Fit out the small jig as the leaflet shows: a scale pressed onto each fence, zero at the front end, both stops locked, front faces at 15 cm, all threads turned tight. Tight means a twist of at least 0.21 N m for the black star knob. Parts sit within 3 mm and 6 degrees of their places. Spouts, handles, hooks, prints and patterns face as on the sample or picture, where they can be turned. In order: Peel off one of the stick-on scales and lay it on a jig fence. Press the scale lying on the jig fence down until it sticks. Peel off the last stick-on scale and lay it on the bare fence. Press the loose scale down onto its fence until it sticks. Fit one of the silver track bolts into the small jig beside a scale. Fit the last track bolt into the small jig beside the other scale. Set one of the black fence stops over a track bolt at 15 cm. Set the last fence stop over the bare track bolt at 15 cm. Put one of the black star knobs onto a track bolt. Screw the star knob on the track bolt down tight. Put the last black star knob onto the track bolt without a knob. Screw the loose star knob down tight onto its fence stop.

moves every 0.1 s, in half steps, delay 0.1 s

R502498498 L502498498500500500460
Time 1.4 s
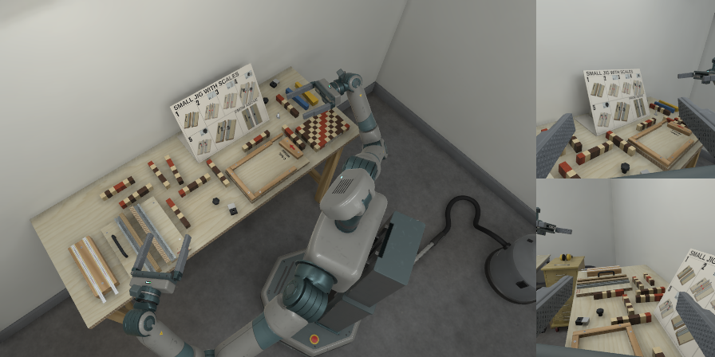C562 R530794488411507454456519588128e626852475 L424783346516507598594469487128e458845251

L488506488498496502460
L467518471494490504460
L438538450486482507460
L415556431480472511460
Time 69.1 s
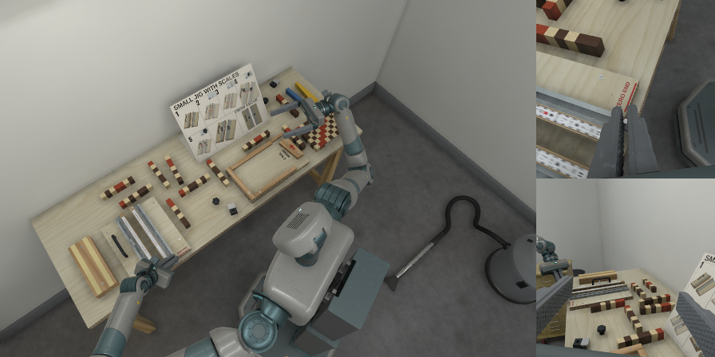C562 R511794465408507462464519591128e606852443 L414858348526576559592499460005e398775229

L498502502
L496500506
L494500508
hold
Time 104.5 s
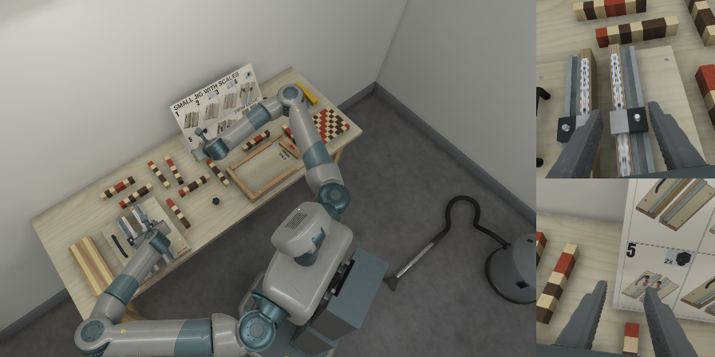C562 R430839466458577549577501564047e528775480 L381852377459577550577500564056e389774266

R593502570500480502500 L414434445e515452427
R607504580500476500500 L390444436e517462421
R613504582502474500500 L379452433e519468425
R613504584502474500500 L373462431e517482435
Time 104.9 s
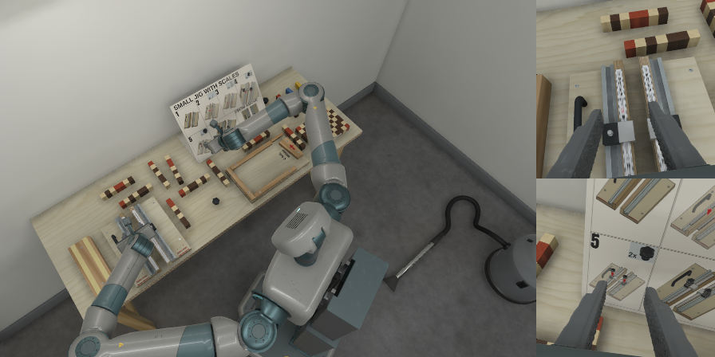C562 R444840477453577544569501572047e552776484 L367844369459577550577500564056e391767254

R615504585500474500500 L371468433e516484443
R613504586500474500500 L382474439e512490458
R615504587500474500500 L404482448e509492470
R615506587500474500500 L437488468
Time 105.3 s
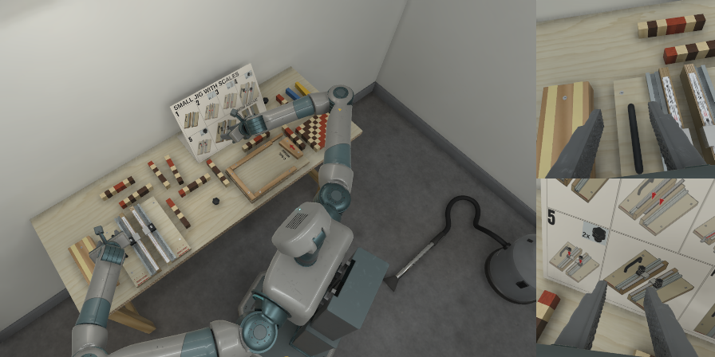C562 R461841490448577537558501581047e579779482 L349840360460577550577499564056e394765246

R615506587500474500500 L467494481
R615506587500474500500
R615506587502474502500 L496498496
R615508587502474502500
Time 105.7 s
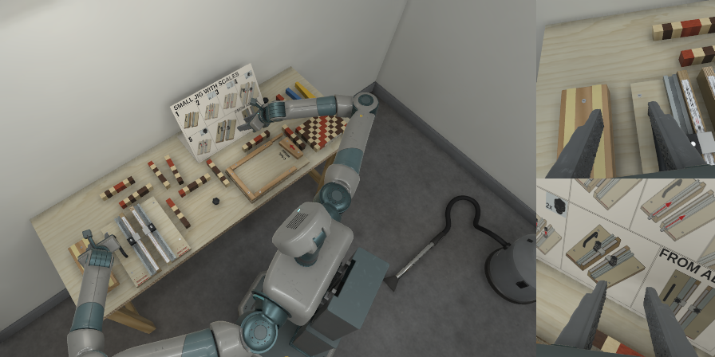C562 R478842503443577529547501588047e601782475 L344839358459577550577500564056e394765245

R613508588502474500500
R609508590502474500500
R606508594502474500500
R600510598502472500500
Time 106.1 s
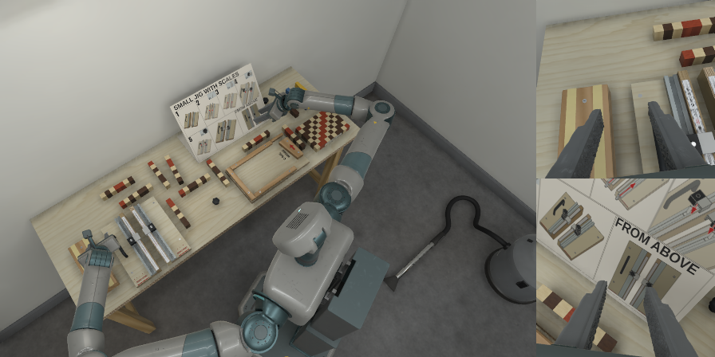C562 R495844517440577521534501594047e614784468 L344839358459577550577500564056e394765245

R594510606502472500500
R578512613502472500500
R561516620502474500500
R537520626502474500500
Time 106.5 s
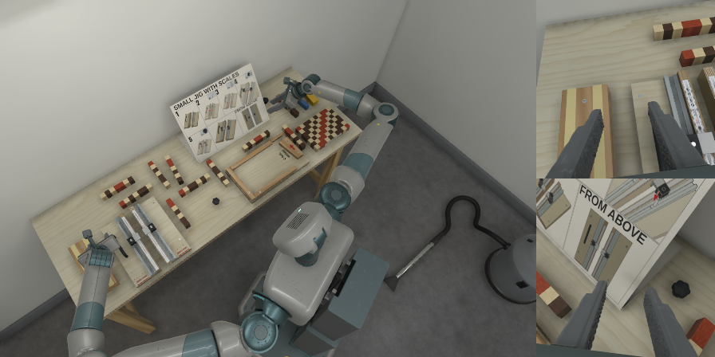C562 R508847534437577513521501598047e613784468 L344839358459577550577500564056e394765245

R519524625502474500500
R504526612502478500500e376488557 Le500500504
R496528590502482500500
R494518560
